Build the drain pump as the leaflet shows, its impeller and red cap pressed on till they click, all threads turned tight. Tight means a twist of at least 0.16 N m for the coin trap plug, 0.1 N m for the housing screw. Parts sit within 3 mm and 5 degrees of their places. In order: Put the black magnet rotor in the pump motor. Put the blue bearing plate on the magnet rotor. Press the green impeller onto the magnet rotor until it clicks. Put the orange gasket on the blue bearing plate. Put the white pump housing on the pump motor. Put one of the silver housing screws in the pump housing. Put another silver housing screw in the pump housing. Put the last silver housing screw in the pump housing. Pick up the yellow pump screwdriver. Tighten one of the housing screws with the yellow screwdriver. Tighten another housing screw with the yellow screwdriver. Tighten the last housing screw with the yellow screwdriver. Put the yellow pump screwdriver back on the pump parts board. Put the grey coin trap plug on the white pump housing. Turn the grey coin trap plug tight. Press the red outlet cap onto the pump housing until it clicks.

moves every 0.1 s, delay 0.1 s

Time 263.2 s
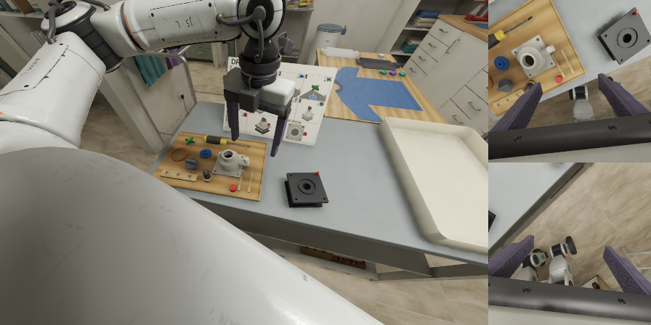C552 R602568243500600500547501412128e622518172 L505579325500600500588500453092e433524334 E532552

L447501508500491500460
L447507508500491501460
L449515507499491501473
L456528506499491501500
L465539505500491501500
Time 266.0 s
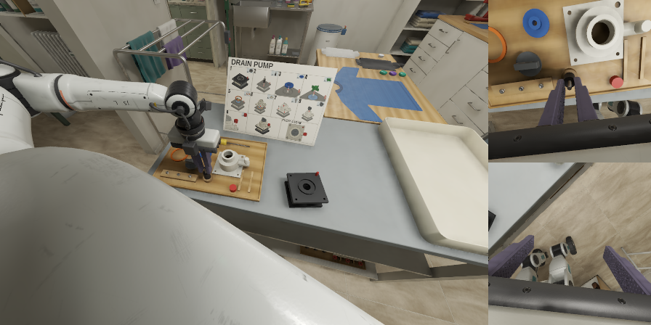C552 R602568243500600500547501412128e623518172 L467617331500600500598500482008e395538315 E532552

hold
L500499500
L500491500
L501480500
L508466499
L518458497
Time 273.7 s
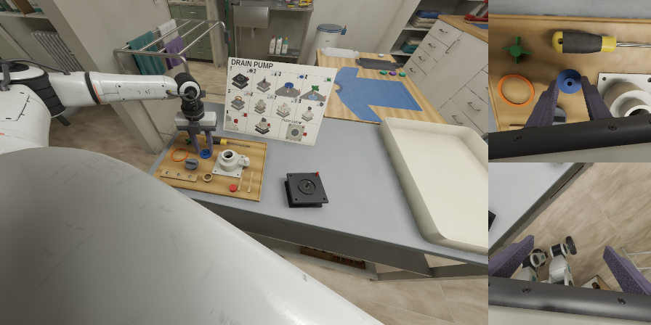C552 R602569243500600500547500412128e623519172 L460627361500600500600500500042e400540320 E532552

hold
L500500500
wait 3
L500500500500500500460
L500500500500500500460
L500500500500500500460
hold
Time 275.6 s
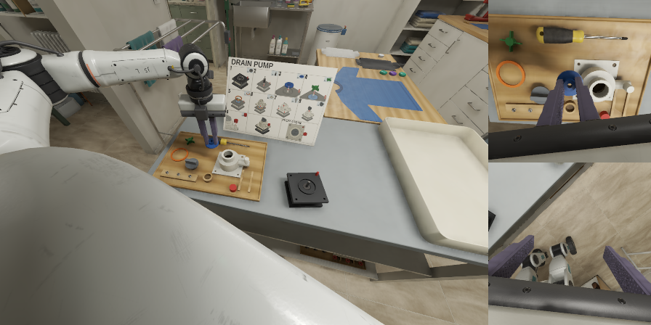C552 R602568243500600500547500412128e623518172 L474606354500600500600500500021e403535322 E532552

L554494473
L554499473
L555501473e547498517
L555500473500499500500e552496513
L555500473e553499510
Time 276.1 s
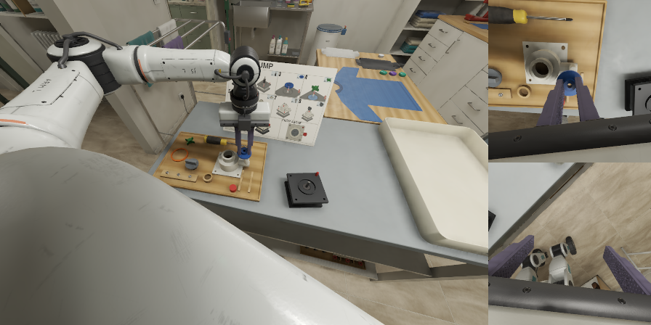C552 R602569243500600500547500412128e623518172 L501604341500600500600500501021e426535333 E532552

L555500473e553502506
R500499500 L555500473e553501502
L554501473e554499496
L554501474500499499500
L553501474
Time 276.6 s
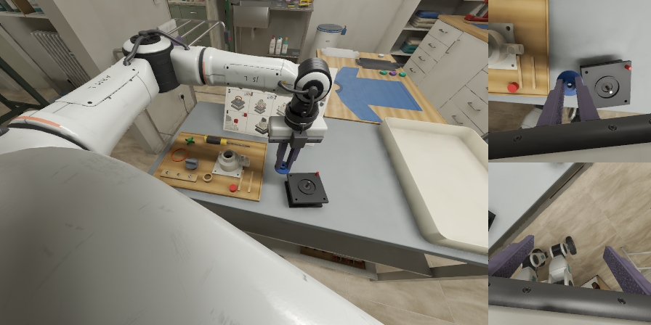C552 R602568243500600500547500412128e623518172 L534604325499600500600501502021e457534335 E532552

L544502478
L530503485
L517503492
hold
L501500500
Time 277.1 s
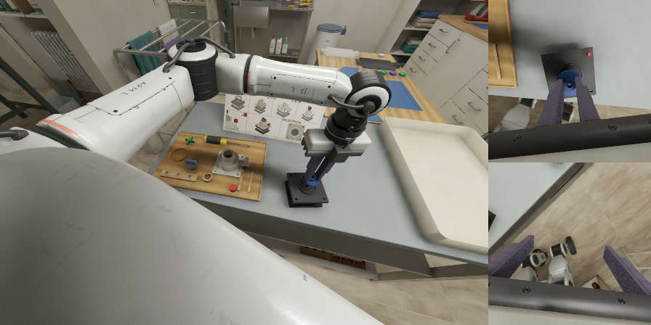C552 R602568243500600500547500412128e622518172 L552605316500600500600500503021e478535330 E532552

hold
hold
L499507500
L499514500
L500519500
L500521501
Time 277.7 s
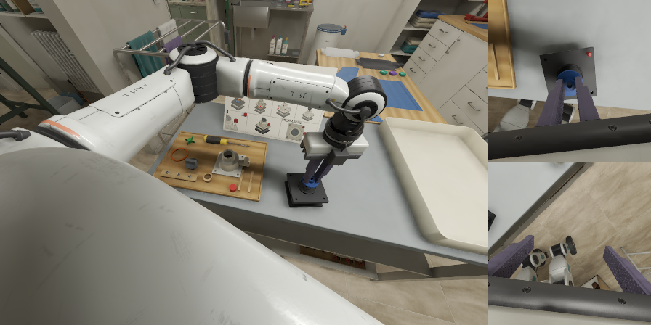C552 R602568243500600500547501412128e623518172 L552608316500600500600500503021e478536330 E532552

L500518500
L500511500
L500505500
hold
hold
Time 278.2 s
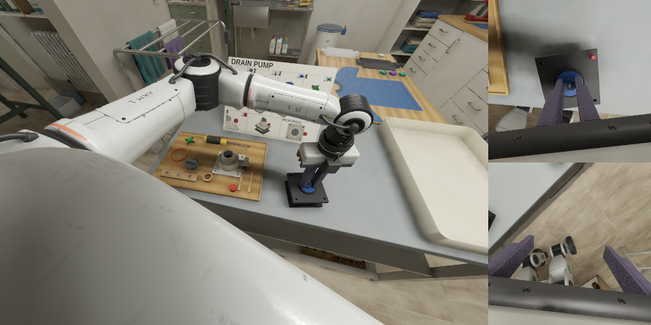C552 R602568243500600500547501412128e622518172 L552616316500600500600500503021e479540329 E532552

L500501500500500500510
hold
hold
hold
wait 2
L500495500
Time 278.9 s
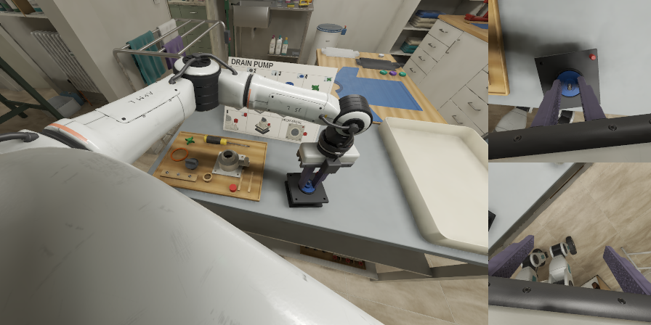C552 R602568243500600500547501412128e623518172 L552616316500600500600500503031e478540329 E532552

L500485500
L492477505500499500500
L476475514500497500500
L461480522500495500500
L452489527499495500500
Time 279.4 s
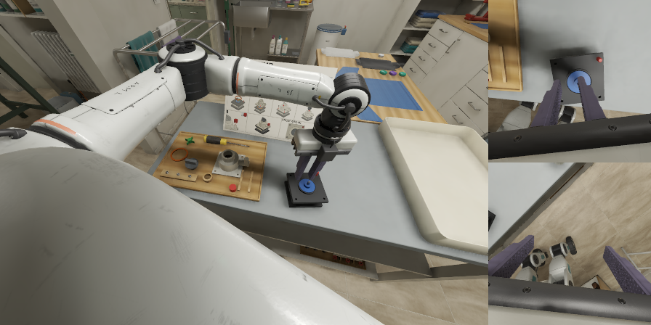C552 R602568243500600500547501412128e622518172 L545606320500600500600500506031e473536332 E532552

L449496529499495500500
L448500530500494501500
L447500530500494501500
L447500529500495501500
L447500529500495501500
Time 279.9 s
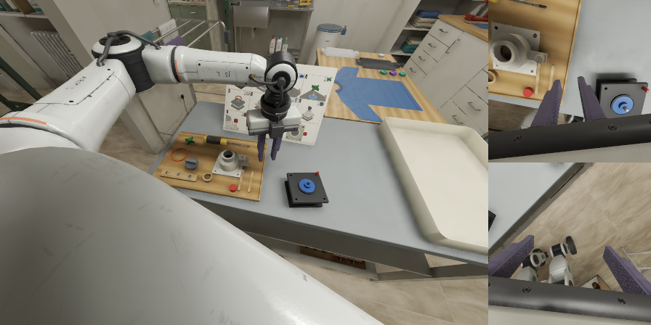C552 R602568243500600501547501412128e622518172 L516605336501600500599499517031e443535336 E532552

L447501530500494501500e453498492
L448501530500494501500e456497488
L448500530500495501500e459499486
L448500530500495500500e462500484
L448500530500494500500e466500484
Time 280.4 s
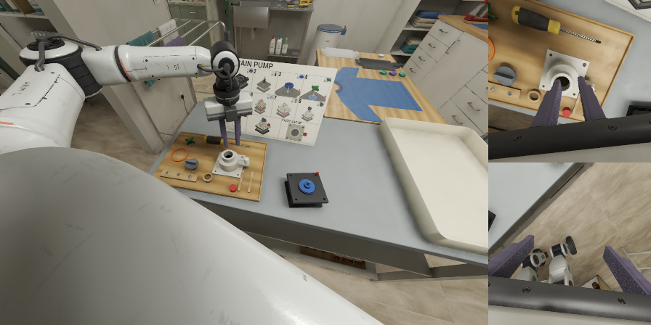C552 R602569243500600500547501412128e623519172 L487605353500600500596500526031e417535330 E532552

L447500530500494501500e471500484
L447501530500495501500e475501484
L448503530501495501500e479501486
L448508530501494501500e483502487
L452516528500494500500e488503491
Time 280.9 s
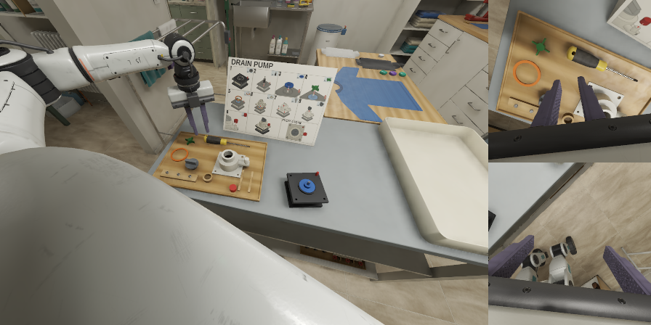C552 R602568243500600500547501412128e623519172 L457606369500600500593500537031e401535321 E532552

L458525524500495500500e493505494
L469529517501496501500e496504497
L484526509501497501500
L495517504501498500500
L499508501
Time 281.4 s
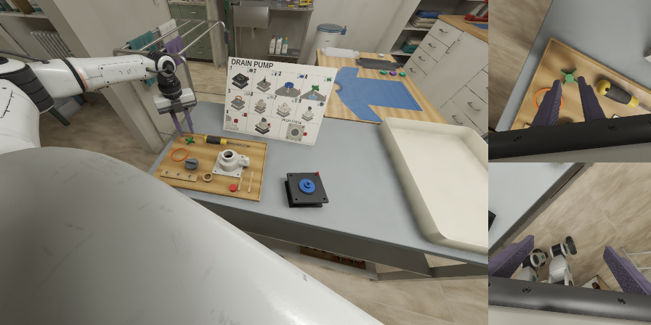C552 R602568243500600500547501412128e623518172 L440619378500600500590500544031e398537318 E532552

hold
hold
hold
L501500500500500500511
hold
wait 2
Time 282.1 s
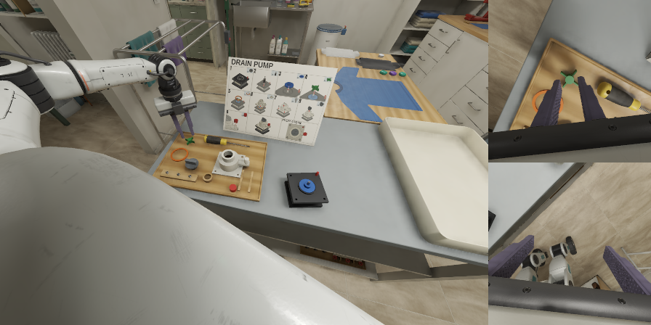C552 R602568243500600500547501412128e623518172 L440620378500600500590500544031e398537318 E532552

hold
hold
L500502500
L500506500
L500512500500501500500
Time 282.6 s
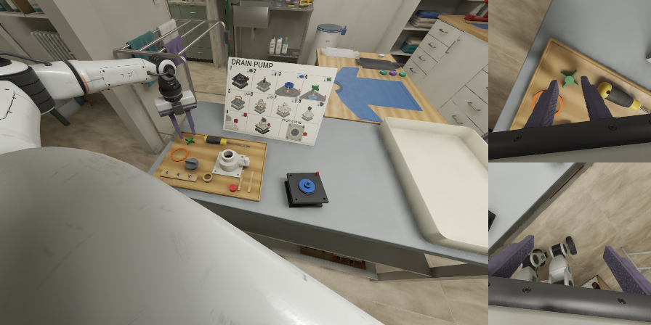C552 R602568243500600500547500412128e623518172 L440621378500600500590500544042e398537318 E532552

L501519500500502500500
L501519500500502500500
L500514499
L500507500
L500503500
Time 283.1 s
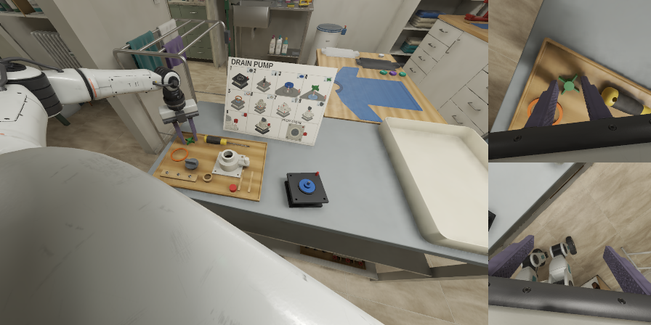C552 R602568243500600500547500412128e623518172 L440629378500600500591500542042e399540319 E532552

hold
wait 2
L500500500500500500460
L500500500500500500460
L500500500500500500460
L500500500500500500472
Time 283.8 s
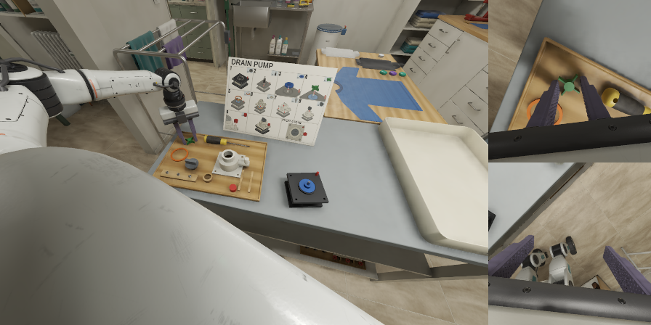C552 R602568243500600500547501412128e623518172 L441629378500600500591500542028e399540319 E532552

hold
hold
L500494500
L500485500
L504472498500499500500
L511459494500497500500
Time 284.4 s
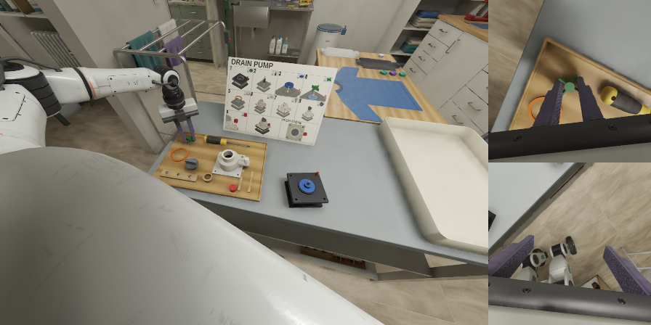C552 R602568243500600500547500412128e623518172 L441626378500600500591500542027e399539319 E532552

L522456487500496500500
L535464479499495501500
L545476474499495501500
L551487472499495500500
L552495470499495499500e520497515
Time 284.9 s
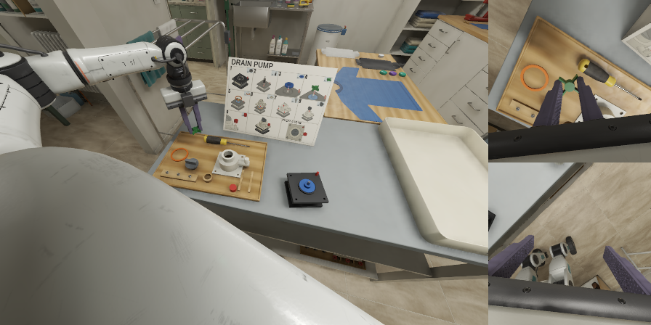C552 R602568243500600500547500412128e623518172 L453608371500600501587500548027e400535320 E532552

L553499470499496499500e524497517
L553500470500496499500e528499517
L553500470500495500500e532500517
L553500470500495500500e536500516
L553500470500495499500e540500515
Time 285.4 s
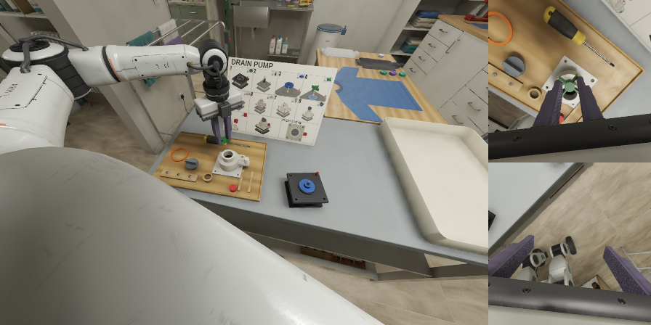C552 R602568243500600500547500412128e623518172 L485605353499600500582500557027e415535329 E532552

L552500471499495499500e542500513
L552500471499495499500e546500511
L552500470500495499500e549501508
L553500469500495499500e551501505
L553500470500495499500e552500500
